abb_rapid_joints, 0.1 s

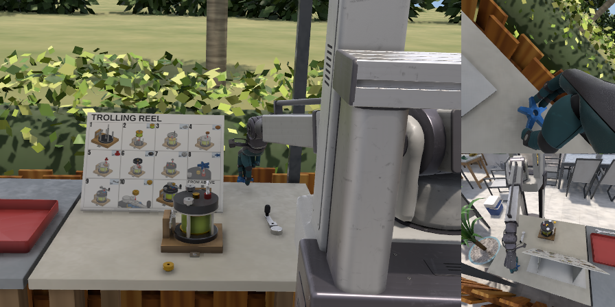R joints -20 78 303 -6 -40 9, 873 305 48, 1 0 -100, 97 24 1, 43, tips 15 16 122, 23 74 123, 7 73 123, -8 28 68, -16 30 59. Torso joints 697. Base. Camera -757 324 621, 96 2 -29, 3 -100 3
MoveAbsJ [-20.1,77.5,302.9,-5.7,-40.5,9.0], vmax, fine, tool0;
g_MoveTo 42.8;
Set_thumb [14.9,15.5,121.9];
Set_index [22.5,74.0,122.8];
Set_middle [6.7,72.7,123.0];
Set_ring [-7.8,28.1,67.7];
Set_little [-16.2,30.4,58.6];
Set_torso [697.0];
Set_base [0.0,0.0,0.0];

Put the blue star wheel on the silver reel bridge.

MoveAbsJ [-20.1,77.9,301.8,-5.6,-40.9,8.9], vmax, fine, tool0;
g_MoveTo 27.8;
Set_thumb [16.2,29.8,119.2];
Set_index [22.6,67.1,122.0];
Set_middle [5.8,64.5,120.9];
Set_ring [-7.9,27.7,65.4];
Set_little [-16.1,30.9,58.0];
